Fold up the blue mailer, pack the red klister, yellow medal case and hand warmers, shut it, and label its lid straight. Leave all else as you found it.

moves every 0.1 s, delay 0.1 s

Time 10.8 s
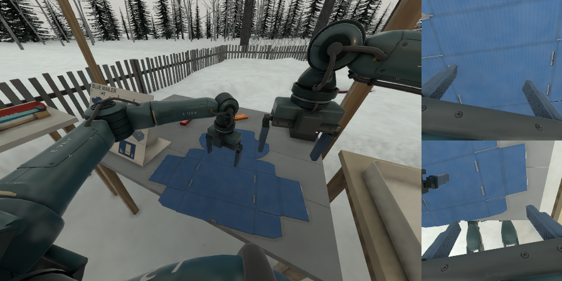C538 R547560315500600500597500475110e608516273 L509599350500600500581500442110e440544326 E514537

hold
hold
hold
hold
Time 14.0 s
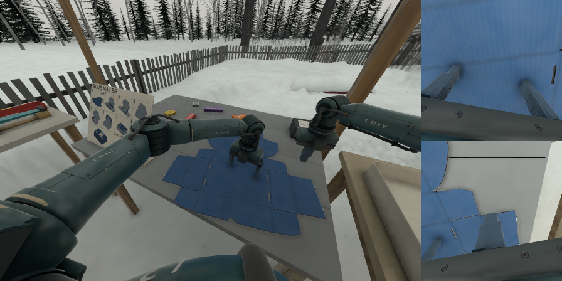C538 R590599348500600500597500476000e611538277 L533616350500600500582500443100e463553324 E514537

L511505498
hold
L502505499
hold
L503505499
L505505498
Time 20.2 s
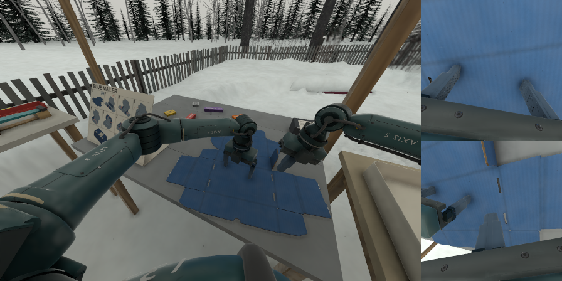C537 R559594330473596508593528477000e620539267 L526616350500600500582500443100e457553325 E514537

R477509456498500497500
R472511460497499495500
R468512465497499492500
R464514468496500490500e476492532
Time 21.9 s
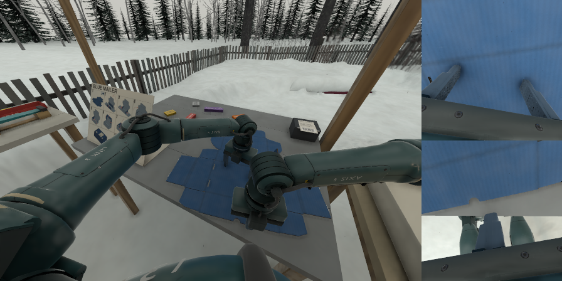C537 R527605293500600500597500476000e600537286 L526616350500600500582500443100e457553325 E514537

R500515503
R500528504500501500500
R500529504
R501521504
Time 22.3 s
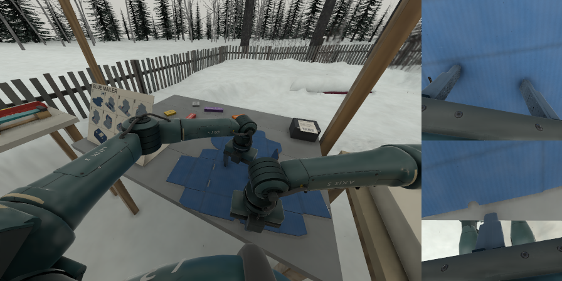C537 R527611293500600500597500476000e600540287 L526616350500600500582500443100e457553325 E514537

R503513508
R503505511
R503503512
R502503508501500500500
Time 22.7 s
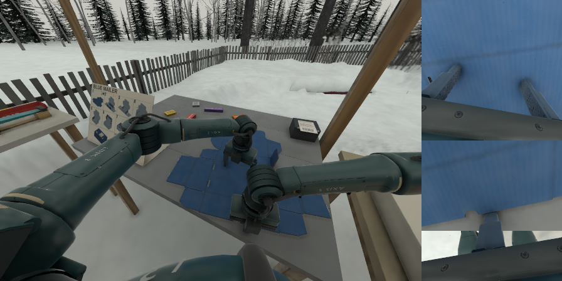C537 R527616295500600499597500476000e600543287 L526616350500600500582500443100e457553326 E514537

R502502507508500498500
R502501507515501496500
R502500507519501495500
R502499506519500495500
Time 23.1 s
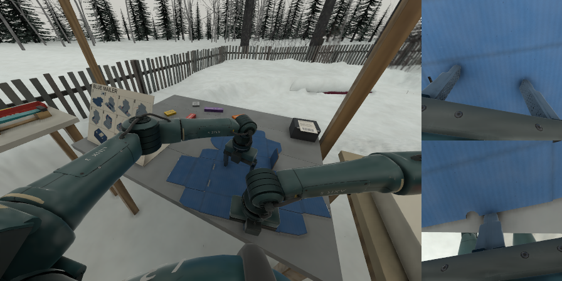C537 R527616296502600509597500476000e599542288 L526616351500600500582500443100e457553326 E514537

R502498506518500496500
R501495504516500496500
R501489504510500498500
R501483505504500499500
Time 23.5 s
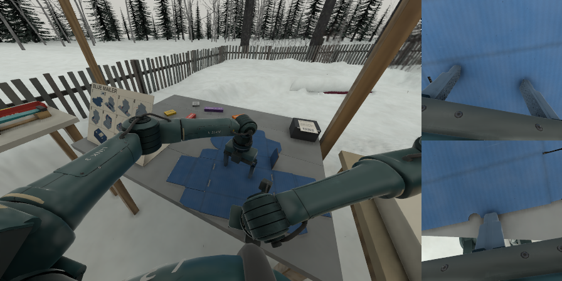C537 R528615297509594534597500475000e594541290 L526616350500600500582500443100e457553325 E514537

R503481508501500500500
R503483511501499502500
R504486516501497506500
R505489519502496509500
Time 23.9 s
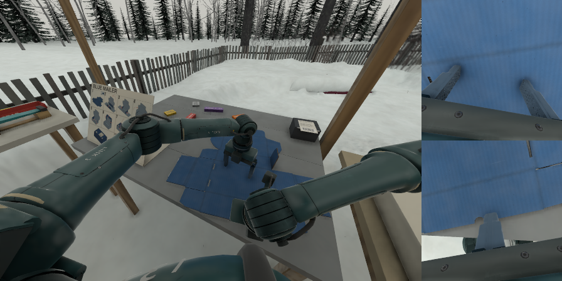C537 R529607300508592538597502476000e596536289 L526616350500600500582500443100e457553325 E514537

R506489524503495512500
R507490527503494514500
R509493531503494515500e533503470
R508497532503494514500
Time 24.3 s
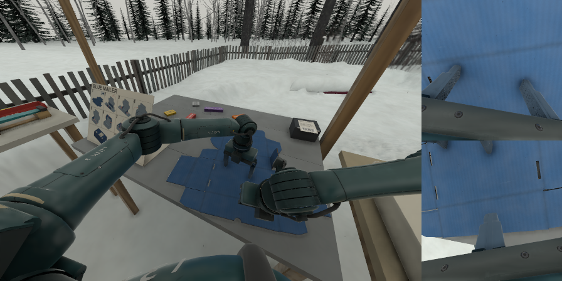C537 R531602309490590541597518483000e609535279 L526616350500600500582500443100e457553325 E514537

R509505533503495510500
R509513533502497506500
R507519527500499504500
R505521520499500503500
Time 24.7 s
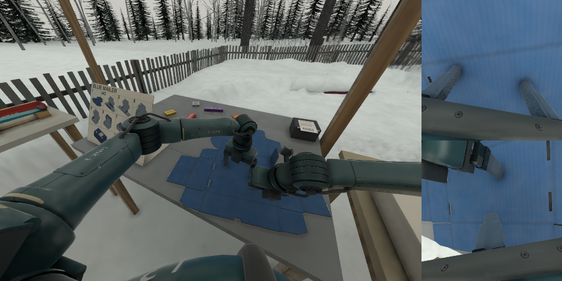C537 R535603323474586544594533491000e616539272 L526616350500600500582500443100e457553325 E514537

R503522513496500502500
R502520510495499502500
R501513505496500502500
R501505502
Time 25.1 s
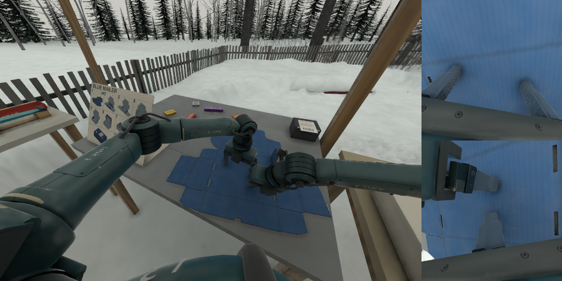C537 R536612329470587539593536490000e615543273 L526616350500600500582500443100e457553325 E514537

hold
hold
R502486486498500498500
R504472470497501496500e508477490
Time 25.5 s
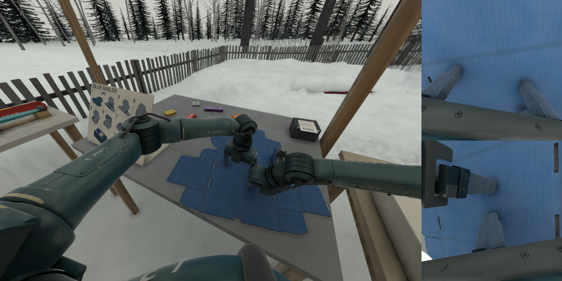C537 R536612329470587538592537489000e615544273 L526616350500600500582500443100e457553325 E514537

R509472461496502496500
R514483458494502497500
R520493455491501498500
R522500457491500499500
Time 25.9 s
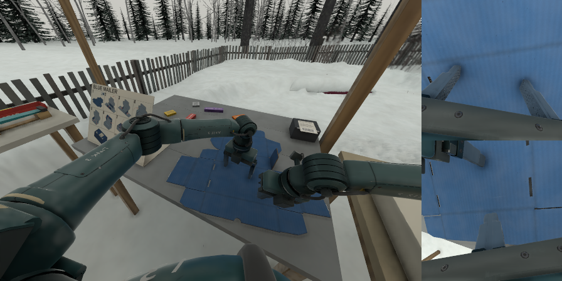C537 R541603311475591533594531485000e621537266 L526616350500600500582500443100e457553325 E514537

R515503472494500500500
R506502489
hold
hold
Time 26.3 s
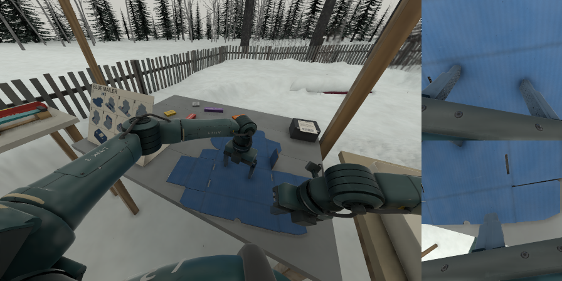C537 R546603301475593527594530483000e626537257 L526616350500600500582500443100e457553325 E514537

R489508496494500495500
R476514490489501490500
R469517488486501488500e459494555
R470516488486501488500
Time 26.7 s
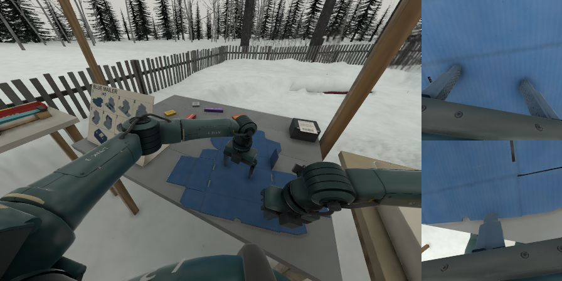C537 R539607299484597517596519480000e620536267 L526616350500600500582500443100e457553325 E514537

R473516489488501489500
R478517491490501491500
R487520496493501495500
R495521501497500498500
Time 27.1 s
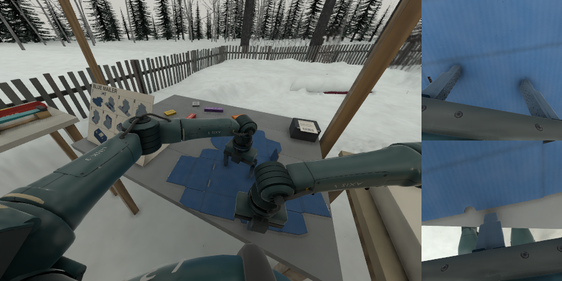C537 R529613294499600501597501477000e602536285 L526616350500600500582500443100e457553325 E514537

R500514502
hold
hold
R502505508 L499516499
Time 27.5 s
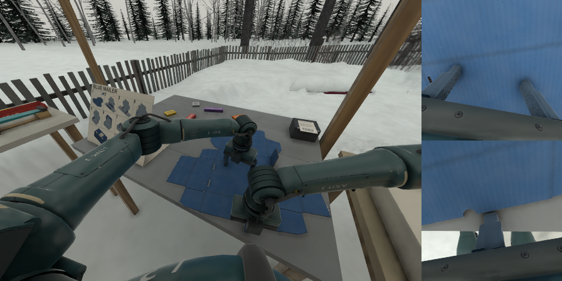C537 R528616294500600500597500476000e599538287 L526616351500600500582500443100e457553326 E514537

R503503514 L499517499
R503503515
R503503510502501500500
R503502510509501498500
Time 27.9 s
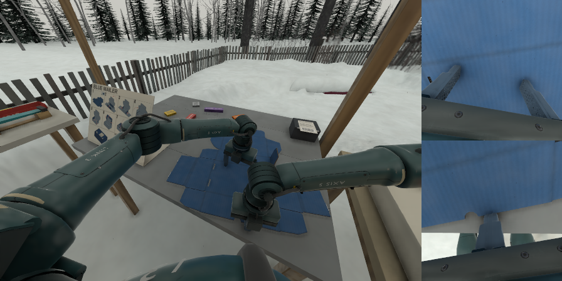C537 R528616296500600498597499477000e599539287 L526616351501600501582500443100e457553326 E514537

R503500510516500496500
R502499510520500496500
R502498510521500496500
R502497509520500495500
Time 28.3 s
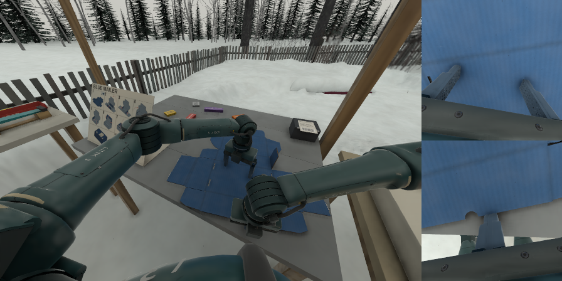C537 R528616297505598518597500477000e597537288 L526616351501600501583500444100e457553326 E514537

R502493509517501496500
R502486510511501498500
R503481512506500499500e499482498
R503486511e502486497
